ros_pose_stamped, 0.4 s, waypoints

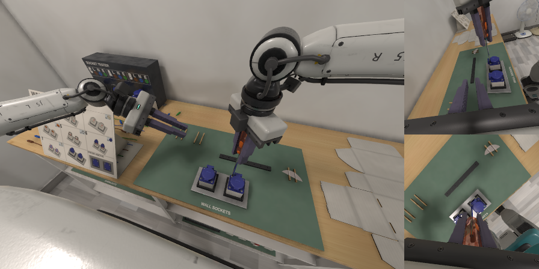R 387 -10 220, -1 0 -100, -80 -61 1, 25. L 430 188 215, 26 -79 -55, -96 -19 -19, 20. Base. Camera 145 25 546, 64 21 -74, 31 -95 0
right_pose: {position: {x: 0.3867, y: -0.0097, z: 0.2203}, orientation: {x: 0.896, y: -0.444, z: -0.003, w: 0.003}}
right_gripper: {position: 0.0248}
left_pose: {position: {x: 0.4303, y: 0.1876, z: 0.2154}, orientation: {x: 0.650, y: -0.594, z: 0.413, w: 0.233}}
left_gripper: {position: 0.0199}
base: {forward: 0.0000, left: 0.0000, turn_left: 0.000}

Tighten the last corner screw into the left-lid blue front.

right_pose: {position: {x: 0.3860, y: -0.0120, z: 0.2202}, orientation: {x: 0.991, y: -0.137, z: -0.001, w: 0.000}}
right_gripper: {position: 0.0000}
left_pose: {position: {x: 0.4308, y: 0.1868, z: 0.2154}, orientation: {x: 0.650, y: -0.594, z: 0.413, w: 0.233}}
